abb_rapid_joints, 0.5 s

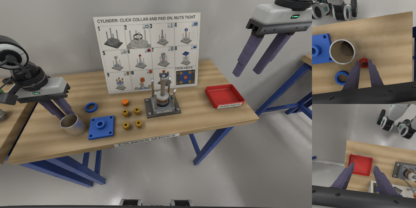R joints 119 48 -104 88 -71 99 -152, 486 -287 183, 0 0 -100, -19 98 0, 63. L joints 94 69 -96 110 -90 87 -128, 419 343 18, 0 0 -100, -20 98 0, 25. Torso joints 280. Base. Head 0 50. Camera 146 0 424, 64 1 -77, 1 -100 0
T_ROB_R: MoveAbsJ [119.2,47.9,-103.7,87.8,-70.9,99.2,-152.0], vmax, fine, tool0;
T_ROB_R: g_MoveTo 62.5;
T_ROB_L: MoveAbsJ [94.0,69.2,-96.2,110.1,-89.7,87.1,-127.9], vmax, fine, tool0;
T_ROB_L: g_MoveTo 24.6;
Set_torso [279.7];
Set_base [0.0,0.0,0.0];
Set_head [0.5,50.3];

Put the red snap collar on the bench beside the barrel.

T_ROB_R: MoveAbsJ [119.2,47.9,-103.7,87.8,-70.9,99.1,-151.9], vmax, fine, tool0;
T_ROB_L: MoveAbsJ [93.9,69.2,-96.2,110.2,-89.8,87.0,-127.8], vmax, fine, tool0;
T_ROB_L: g_MoveTo 36.6;
Set_base [-0.1,0.0,0.0];
